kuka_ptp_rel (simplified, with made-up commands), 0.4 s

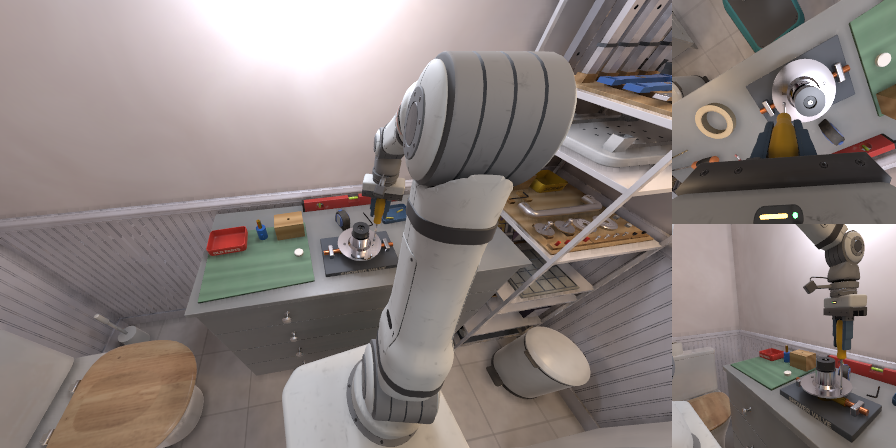R joints 19 9 114 0 57 -170, 465 -144 195, 0 -1 -100, 49 87 -1, 27. Torso joints 510. Base. Camera 2 127 664, 68 -20 -70, -28 -96 0

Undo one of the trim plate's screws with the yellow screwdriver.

PTP_REL {A1 -0.06, A2 -0.11, A3 -0.29, A4 -0.06, A5 0.58, A6 36.67}
GRIP(0.1)
